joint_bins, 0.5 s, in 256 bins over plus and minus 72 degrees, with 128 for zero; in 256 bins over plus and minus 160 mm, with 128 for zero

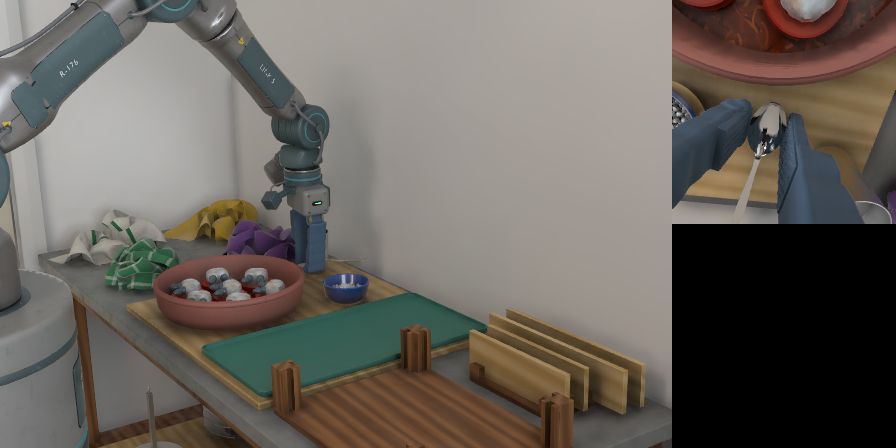R joints -26 53 84 3 41 19, 605 284 55, 1 4 -100, -7 100 4, 27. Torso joints 232. Base. Camera 49 -1374 622, 33 90 -28, 93 -36 -4

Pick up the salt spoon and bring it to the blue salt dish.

133 125 129 124 134 56 49 128 128 128 128
